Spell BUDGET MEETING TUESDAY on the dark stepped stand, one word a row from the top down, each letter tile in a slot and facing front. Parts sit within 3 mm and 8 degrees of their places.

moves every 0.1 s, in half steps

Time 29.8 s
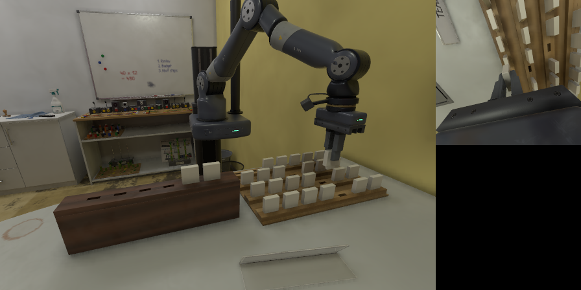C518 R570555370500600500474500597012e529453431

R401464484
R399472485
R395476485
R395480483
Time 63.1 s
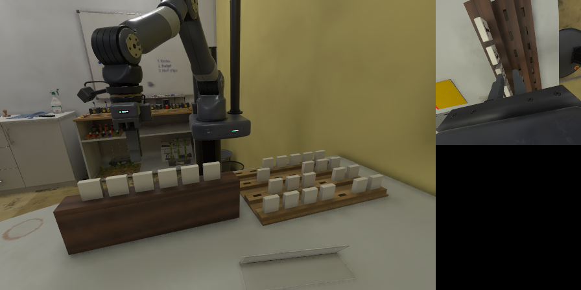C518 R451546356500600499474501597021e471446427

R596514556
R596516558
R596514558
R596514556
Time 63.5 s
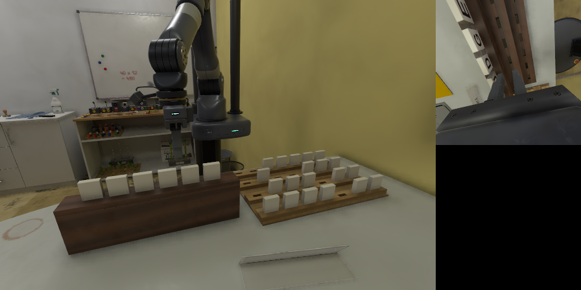C518 R472549368500600499474500597021e481438434

R594514554
R596516556
R596514556
R596516556
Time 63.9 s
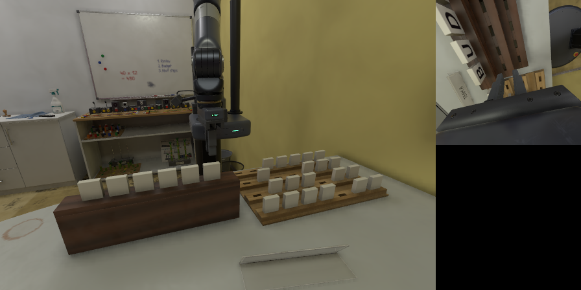C518 R493553379500600499474500597021e491434439

R594516556
R594514554
R596514556
R596516556
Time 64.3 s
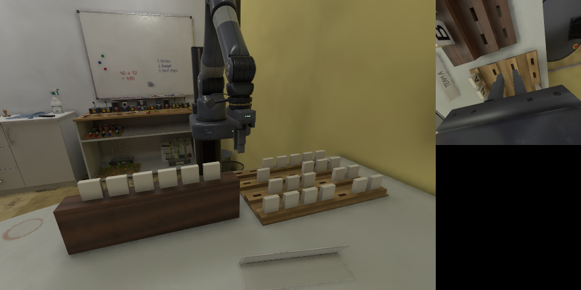C518 R515557391500600499474501597021e502432443

R592516554
R594516556
R594516554
R596516556
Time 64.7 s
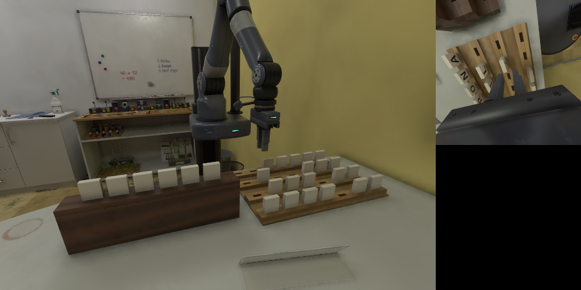C518 R536560403500600499474501597021e513432446

R594516556
R594514554
R596514554
R594516554
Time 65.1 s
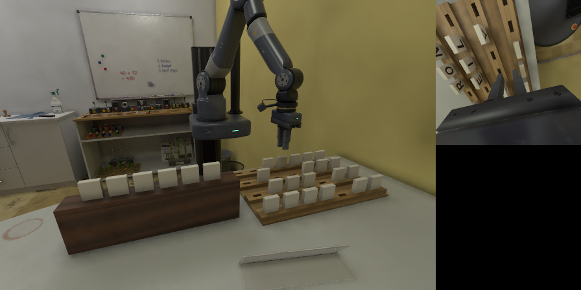C518 R557564415500600499474500597021e526435451

R594516552
R594516552
R590516552
R575520545
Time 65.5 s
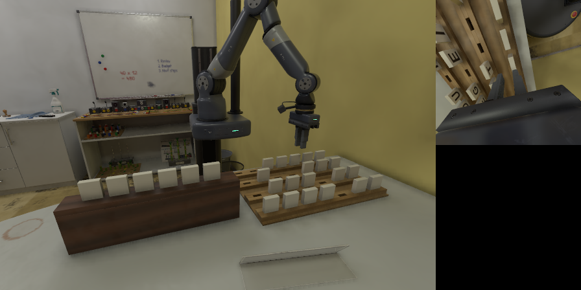C518 R578568427500600499474500597021e538440456

R560524534
R535522520
R515518509
R502508502
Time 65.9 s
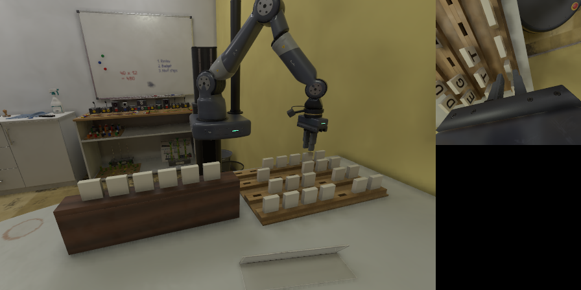C518 R587573432500600500474500597021e545445457

hold
hold
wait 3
R496500498
hold
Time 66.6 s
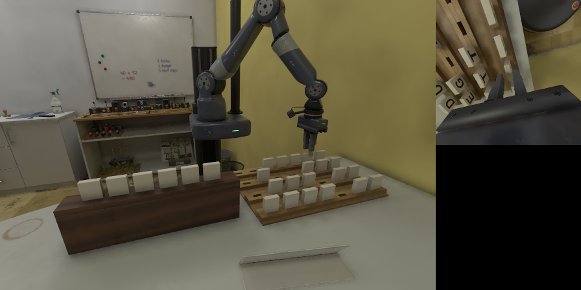C518 R587573432500600500474500597021e545445457

hold
hold
R498518502
R498538504
R498544502
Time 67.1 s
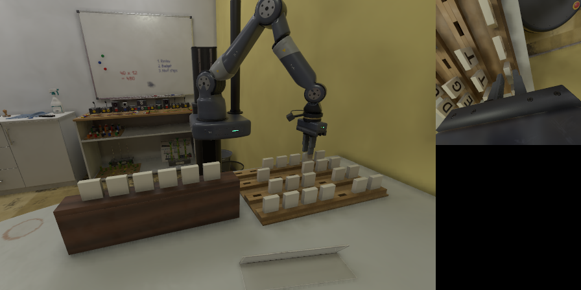C518 R587577432500600500474500597021e548448456

R498536500
R498520500500500500500
hold
hold
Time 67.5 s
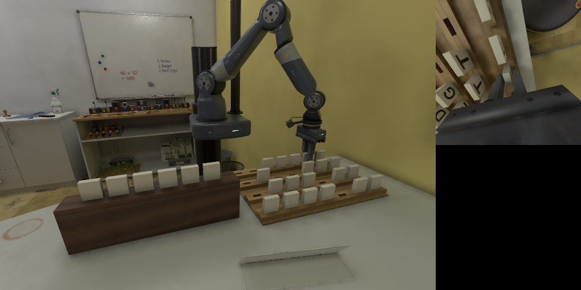C518 R587583432500600500474500597021e550451454

hold
R498498500500500500479
hold
hold
hold
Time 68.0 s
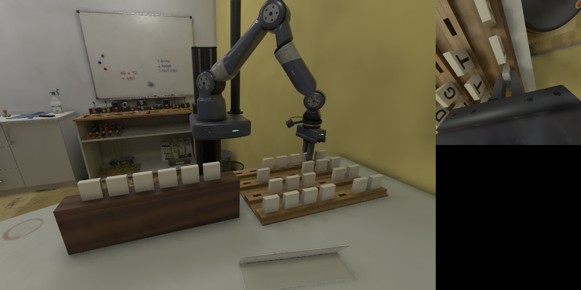C518 R587583432500600500474500597012e550451454

R500486502
R500464502
R492436497
R479416489
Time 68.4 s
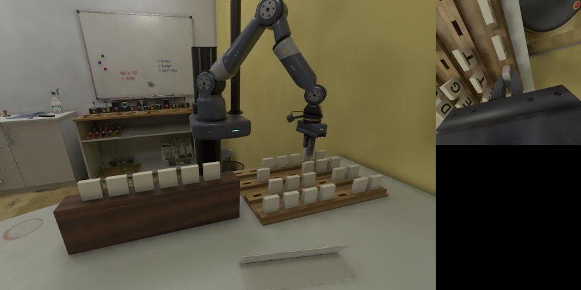C518 R586575432500600500474500597012e546446456

R463410478
R442422466
R427440455
R415456449
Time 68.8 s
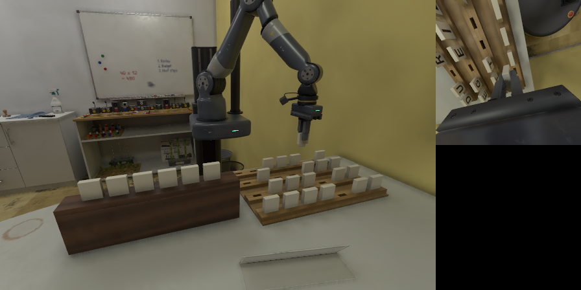C518 R575558424500600500474500597012e532435458

R410470446
R408478444
R410484446
R406488444
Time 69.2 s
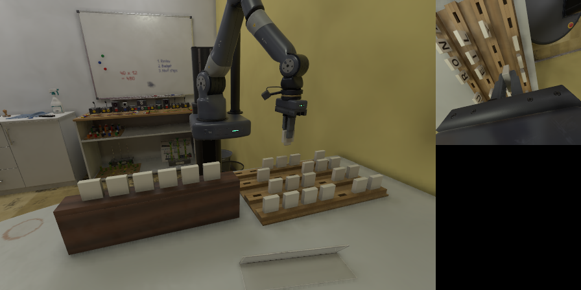C518 R555553412500600500474500597012e520430455

R406492442
R406492442
R408492442
R408492444
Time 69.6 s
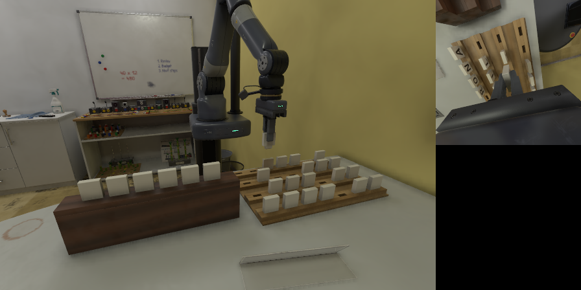C518 R535551400500600500474500597012e510429450

R408492444
R406492442500500500500
R408492442
R406492442
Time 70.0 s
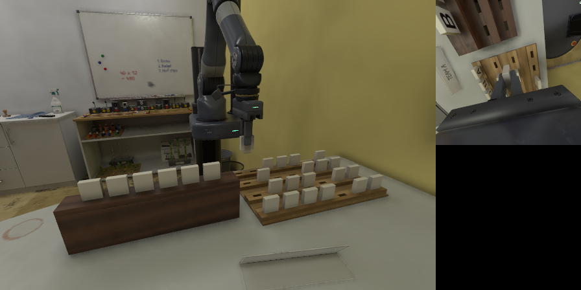C518 R515550387501600500474500597012e500431444

R412494446
R417496449
R433504460
R456510475
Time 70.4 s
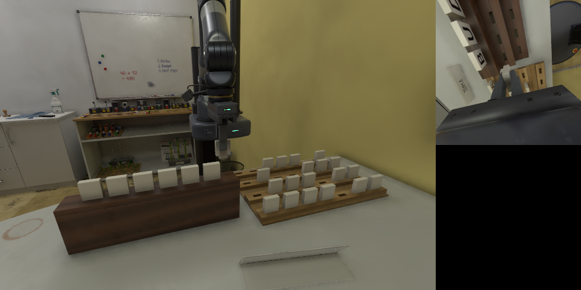C518 R497549376500600500474500597012e492434438

R477514485
R492510495
R496506500
hold
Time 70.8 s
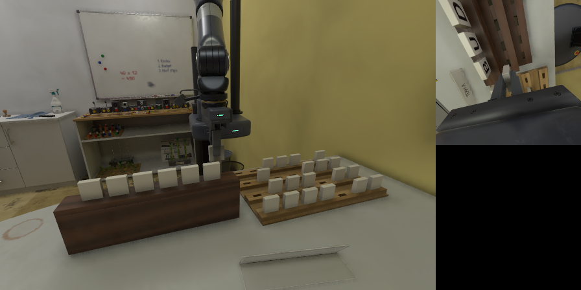C518 R494552374500600500474500597012e491436436

R500500502
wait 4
R500498502
hold
hold
hold
R498524504
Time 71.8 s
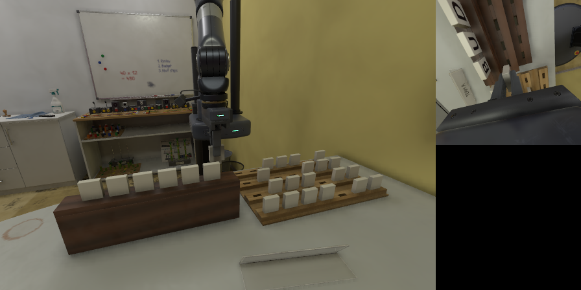C518 R494552374500600500474500597012e491436436

R496548504
R496558502
R498552502
R500540502
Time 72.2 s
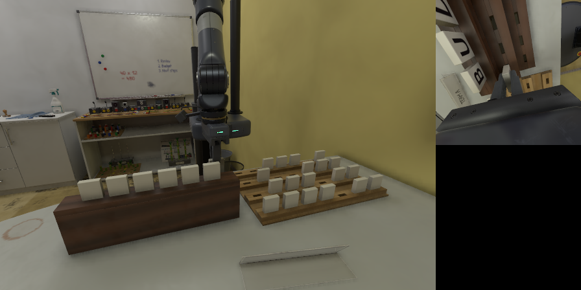C518 R494563374500600500474500597012e491441430

R500526502
R500518502
R498516502
R498510502
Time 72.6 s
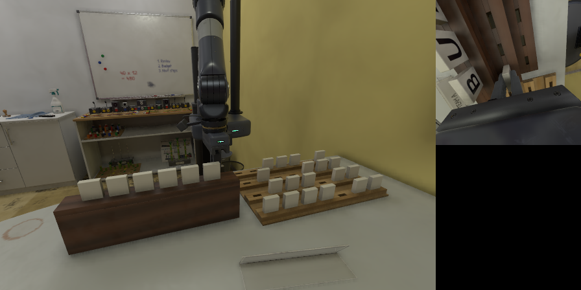C518 R494569374500600500474500597012e491444427

hold
R500498502
hold
R500498502500500500510
R500498502500500500509
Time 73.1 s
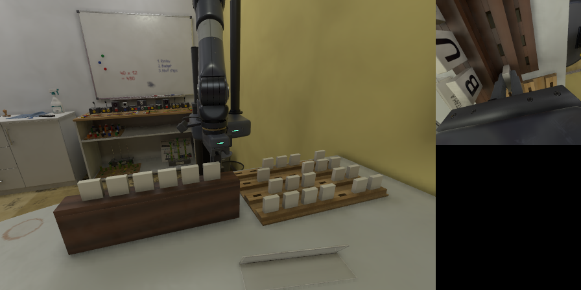C518 R494569374500600500474500597016e491444427

hold
hold
R498494500
R498474502
